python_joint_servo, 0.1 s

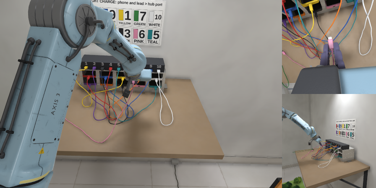R joints -7 35 -11 97 46 28 -74, 695 35 174, 54 22 -81, 37 -93 0, 11. Torso joints 537. Camera 15 -242 609, 78 27 -56, 36 -93 5
arm.servo_j([-0.117, 0.605, -0.189, 1.685, 0.804, 0.481, -1.286])
arm.gripper.move(0.011)
torso.move(0.537)

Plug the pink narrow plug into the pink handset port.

arm.servo_j([-0.158, 0.706, -0.242, 1.484, 0.727, 0.563, -1.187])
arm.gripper.move(0.000)
